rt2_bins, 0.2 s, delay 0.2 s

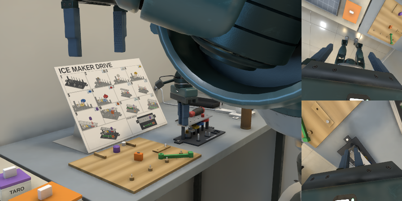R 428 -468 923, 0 0 -100, 81 -59 -1, 15. L 346 65 1199, 0 0 -100, 0 -100 0, 110. Base. Camera -16 507 1226, 50 -84 -21, -86 -51 -1

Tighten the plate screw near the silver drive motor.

0 128 128 128 128 128 211 221 128 128 128 128 128 128 0 128 128 128
